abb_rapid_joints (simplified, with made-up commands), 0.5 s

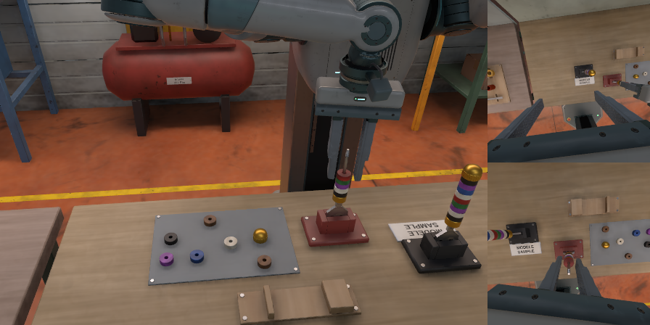R joints 114 40 -103 122 -73 83 -86, 490 -165 907, 0 0 -100, -25 -97 0, 34. L joints 122 28 -89 97 -59 102 -108, 533 112 1103, 0 0 -100, 0 -100 0, 128. Torso joints 550. Camera 1049 -417 1333, -81 10 -57, 13 99 0
T_ROB_R: MoveAbsJ [114.0,39.7,-103.0,122.3,-73.4,82.7,-86.0], v10, fine, tool0;
T_ROB_R: g_MoveTo 34.4;
T_ROB_L: MoveAbsJ [122.3,28.2,-89.0,96.7,-59.4,102.2,-107.8], v10, fine, tool0;
T_ROB_L: g_MoveTo 128.0;
Set_torso [550.3];

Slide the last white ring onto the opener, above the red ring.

T_ROB_R: MoveAbsJ [116.6,39.6,-100.8,120.6,-69.5,85.5,-87.3], v40, fine, tool0;
